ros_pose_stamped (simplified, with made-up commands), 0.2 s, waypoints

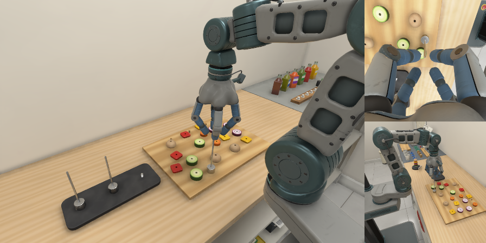R 453 -44 181, 0 0 -100, -73 68 1, 30, tips 0 -24 158, 24 0 157, 0 25 158, -25 0 157. Base. Camera 115 343 516, 67 -53 -52, -62 -78 -1
pose: {position: {x: 0.4529, y: -0.0440, z: 0.1810}, orientation: {x: 0.401, y: -0.916, z: -0.003, w: 0.001}}
gripper: {position: 0.0298}
thumb: {thumb_x: 0.0000, thumb_y: -0.0241, thumb_z: 0.1576}
index: {index_x: 0.0242, index_y: 0.0000, index_z: 0.1572}
middle: {middle_x: 0.0000, middle_y: 0.0247, middle_z: 0.1575}
ring: {ring_x: -0.0247, ring_y: 0.0000, ring_z: 0.1571}
base: {forward: 0.0000, left: 0.0000, turn_left: 0.000}

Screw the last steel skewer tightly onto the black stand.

pose: {position: {x: 0.4533, y: -0.0430, z: 0.1710}, orientation: {x: 0.400, y: -0.917, z: -0.002, w: 0.001}}
thumb: {thumb_x: 0.0000, thumb_y: -0.0244, thumb_z: 0.1576}
index: {index_x: 0.0244, index_y: 0.0000, index_z: 0.1572}
middle: {middle_x: 0.0000, middle_y: 0.0244, middle_z: 0.1574}
ring: {ring_x: -0.0248, ring_y: 0.0000, ring_z: 0.1570}
base: {forward: 0.0002, left: 0.0000, turn_left: -0.001}
